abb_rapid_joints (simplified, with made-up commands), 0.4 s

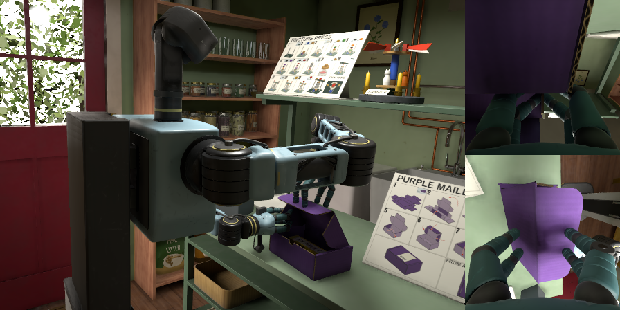R joints 93 14 -84 74 97 -101 -117, 490 -28 194, -13 0 -99, -99 2 13, 66, tips 18 -41 131, 19 41 131, -19 41 131, -19 -40 131. L joints 34 32 -86 114 -55 -84 7, 491 71 113, 100 4 2, -4 100 -3, 0, tips 19 6 131, 19 -6 130, -19 -7 131, -19 6 130. Torso joints 731. Base. Camera -274 -795 518, 53 83 -18, 85 -53 4
T_ROB_R: MoveAbsJ [92.6,14.3,-83.8,74.4,97.4,-100.9,-117.5], v10, fine, tool0;
T_ROB_R: g_MoveTo 66.1;
T_ROB_R: Set_thumb [18.3,-41.5,130.9];
T_ROB_R: Set_index [18.6,40.8,130.9];
T_ROB_R: Set_middle [-18.6,40.9,130.7];
T_ROB_R: Set_ring [-18.6,-40.5,130.7];
T_ROB_L: MoveAbsJ [34.3,32.3,-86.0,113.9,-55.5,-84.5,6.9], v10, fine, tool0;
T_ROB_L: g_MoveTo 0.0;
T_ROB_L: Set_thumb [18.7,6.4,130.6];
T_ROB_L: Set_index [18.6,-6.5,130.4];
T_ROB_L: Set_middle [-18.6,-6.8,130.6];
T_ROB_L: Set_ring [-18.6,6.1,129.9];
Set_torso [731.0];
Set_base [0.0,0.0,0.0];

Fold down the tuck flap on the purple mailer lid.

T_ROB_R: MoveAbsJ [89.7,12.4,-84.7,69.2,96.7,-100.0,-120.9], v80, fine, tool0;
T_ROB_R: g_MoveTo 67.3;
T_ROB_R: Set_thumb [18.3,-42.3,130.8];
T_ROB_R: Set_index [18.6,42.2,131.0];
T_ROB_R: Set_middle [-18.6,42.1,131.7];
T_ROB_R: Set_ring [-18.6,-41.3,130.8];
T_ROB_L: MoveAbsJ [34.3,32.3,-85.8,114.1,-55.1,-84.5,6.7], v10, fine, tool0;
T_ROB_L: Set_thumb [18.6,-11.4,121.3];
T_ROB_L: Set_index [18.6,20.4,112.5];
T_ROB_L: Set_middle [-18.6,18.4,114.7];
T_ROB_L: Set_ring [-18.6,-18.2,115.0];
Set_base [0.1,-0.1,0.0];
